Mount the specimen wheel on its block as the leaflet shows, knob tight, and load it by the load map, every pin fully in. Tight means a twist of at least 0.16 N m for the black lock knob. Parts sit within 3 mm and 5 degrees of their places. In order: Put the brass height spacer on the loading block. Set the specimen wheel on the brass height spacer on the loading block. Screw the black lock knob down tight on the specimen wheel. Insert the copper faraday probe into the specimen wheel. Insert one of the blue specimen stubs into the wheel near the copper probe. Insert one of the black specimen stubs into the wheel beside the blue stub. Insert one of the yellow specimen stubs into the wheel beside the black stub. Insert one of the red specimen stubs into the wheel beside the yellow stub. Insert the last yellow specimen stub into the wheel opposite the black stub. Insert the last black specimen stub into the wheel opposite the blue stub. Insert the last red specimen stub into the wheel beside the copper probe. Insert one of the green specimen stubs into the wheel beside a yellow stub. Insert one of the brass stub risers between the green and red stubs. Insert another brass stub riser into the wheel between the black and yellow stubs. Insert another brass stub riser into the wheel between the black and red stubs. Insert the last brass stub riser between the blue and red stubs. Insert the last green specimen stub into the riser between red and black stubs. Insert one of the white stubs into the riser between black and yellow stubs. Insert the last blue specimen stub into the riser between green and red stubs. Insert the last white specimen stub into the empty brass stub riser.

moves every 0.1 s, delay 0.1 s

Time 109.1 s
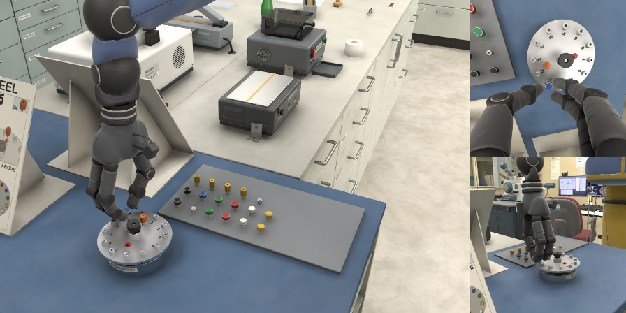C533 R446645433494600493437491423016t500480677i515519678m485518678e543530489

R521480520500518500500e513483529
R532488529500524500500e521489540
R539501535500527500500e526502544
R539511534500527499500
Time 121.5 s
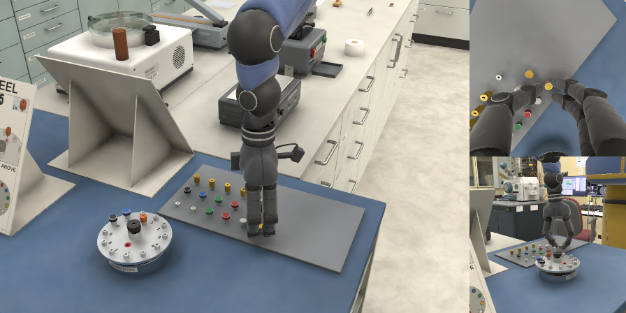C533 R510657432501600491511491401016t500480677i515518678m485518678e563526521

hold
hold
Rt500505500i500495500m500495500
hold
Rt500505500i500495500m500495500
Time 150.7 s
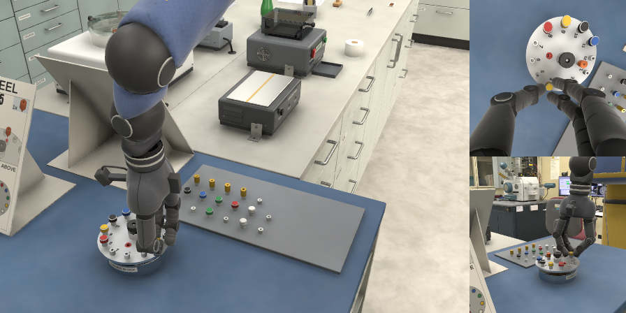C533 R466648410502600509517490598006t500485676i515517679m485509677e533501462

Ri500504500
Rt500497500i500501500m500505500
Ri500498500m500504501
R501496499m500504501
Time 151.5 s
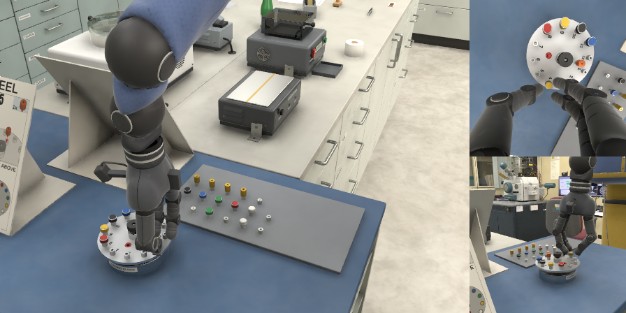C533 R466645410502600509517490598015t500480676i515519678m485518678e534499463

R506482531500502500500
R508489544500502500500
R509496551500502500500e513503541
R510501552500502499500e515513545
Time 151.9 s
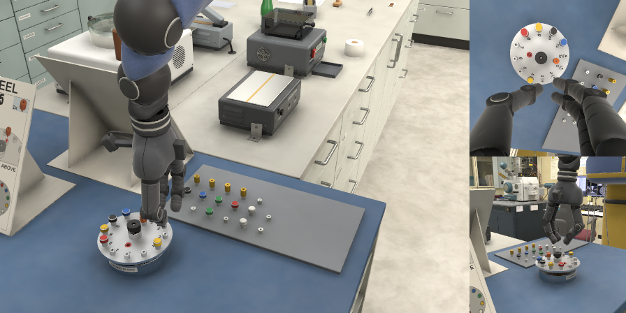C533 R468638423502600509519490598016t500480676i515518678m485518678e538493474

R510504552500502499500
R510508550500502500500
R509511548501502500500
R509515544
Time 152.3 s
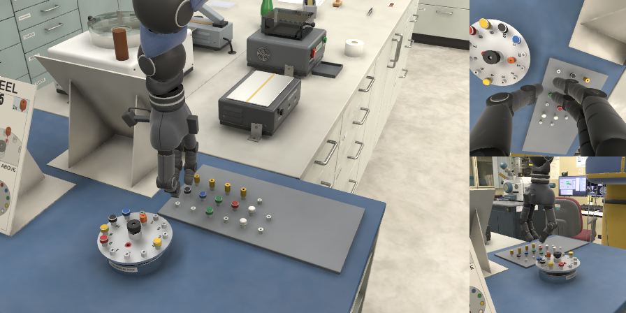C533 R472640445502600509522491597016t500480676i515518678m485518678e544496492

R507518535500501500500
R505518524
R503515511e502517506
R501509501e501518504
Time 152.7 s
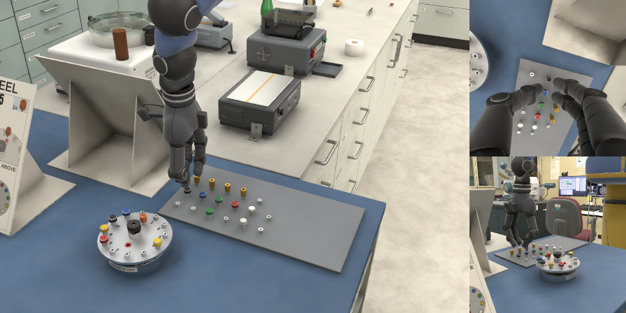C533 R474648461503600509523491597016t500480676i515518678m485518678e549500501

R501503498e501517504
Re500510501
hold
hold
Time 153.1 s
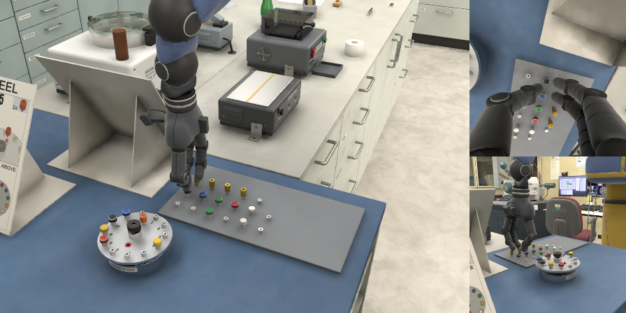C533 R475650461503600509523491597016t500480676i515518678m485518678e549505503

hold
hold
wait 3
R500502498
R500506498
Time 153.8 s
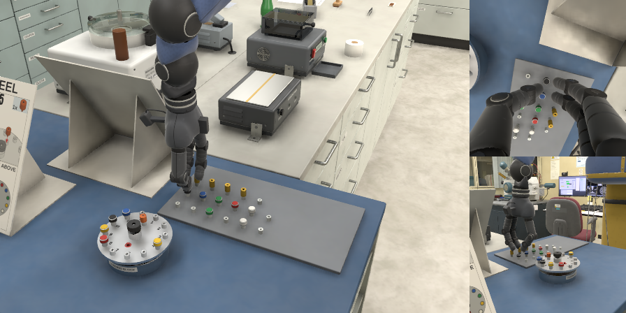C533 R475650462503600509523491597016t500480676i515518678m485518678e549505503

R500510498
R500511498
R501510498
R502508498
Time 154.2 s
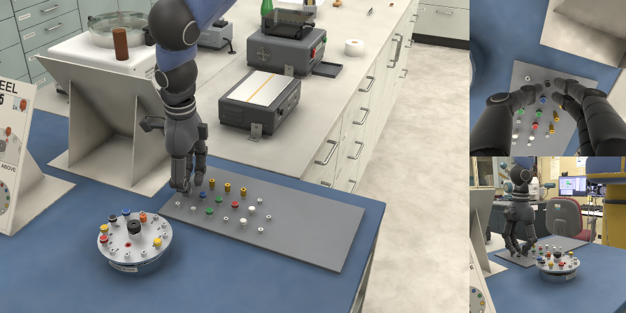C533 R474654461503600509523491597016t500480676i515518678m485518678e549508502

R501504498
R501501499
hold
hold
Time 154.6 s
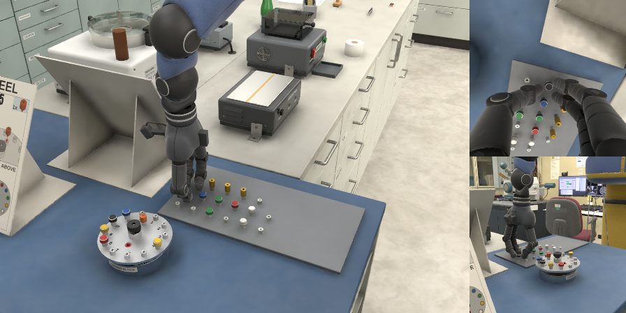C533 R474657461503600509523491597016t500480676i515518678m485518678e548510501

hold
Rt500504500i500494499m500495500
hold
Rt500504500i500495500m500495500
Ri500501500m500495500
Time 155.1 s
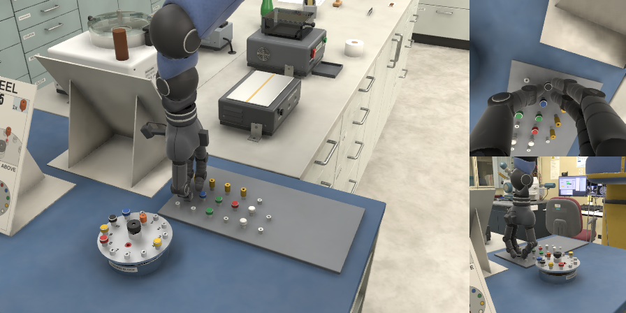C533 R474657461503600509523491597010t500483676i515515678m485515678e548510501

Rt500499500i500501500m500495500
Rm500495500
Rt500502499i500497499m500500499
Rt500505499i500496499m500500499
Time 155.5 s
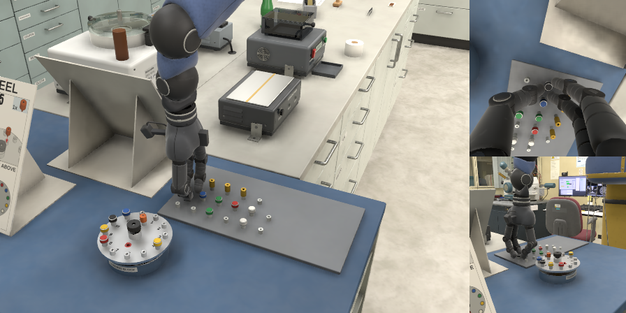C533 R474657461502600509523491597007t500483677i515516678m485509678e548510501

hold
Rt500502499
Rt500502499
hold
